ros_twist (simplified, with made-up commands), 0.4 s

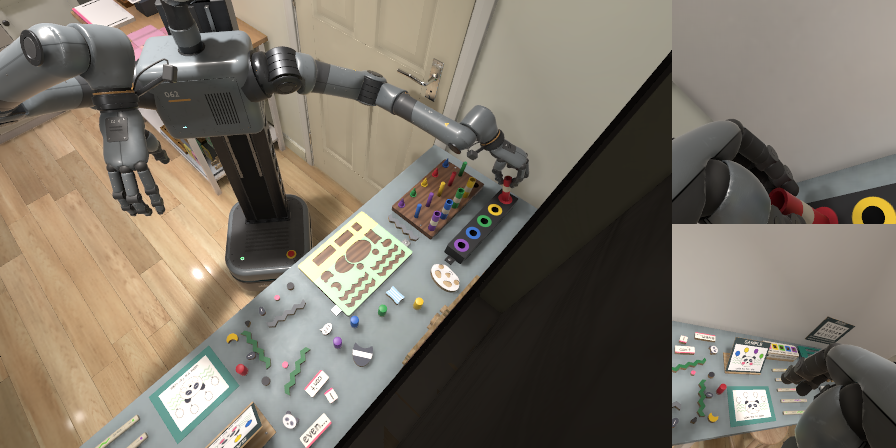R 498 2 462, 0 0 -100, 100 0 0, 96, tips 17 -13 122, 29 106 123, 6 107 125, -18 107 121. L 312 860 122, 14 18 -97, -44 -87 -23, 15, tips 17 -29 124, 25 -61 125, 6 -61 124, -13 -41 62. Base. Camera 935 311 967, -53 2 -85, 8 100 -3

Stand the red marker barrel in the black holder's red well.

right_twist: {linear: {x: 0.000, y: 0.000, z: 0.000}, angular: {x: 0.00, y: 0.00, z: 0.00}}
right_gripper: {position: 0.096}
right_thumb: {thumb_x: 0.000, thumb_y: 0.000, thumb_z: 0.000}
right_index: {index_x: 0.000, index_y: 0.000, index_z: 0.000}
right_middle: {middle_x: 0.000, middle_y: 0.000, middle_z: 0.000}
right_ring: {ring_x: 0.000, ring_y: 0.000, ring_z: 0.000}
left_twist: {linear: {x: 0.022, y: 0.049, z: -0.015}, angular: {x: -0.53, y: 0.29, z: 0.02}}
left_gripper: {position: 0.000}
left_thumb: {thumb_x: -0.004, thumb_y: 0.001, thumb_z: 0.000}
left_index: {index_x: 0.000, index_y: 0.000, index_z: 0.000}
left_middle: {middle_x: 0.000, middle_y: 0.000, middle_z: 0.000}
left_ring: {ring_x: 0.000, ring_y: 0.000, ring_z: 0.000}
cmd_vel: {linear: {x: 0.000, y: 0.000}, angular: {z: 0.000}}
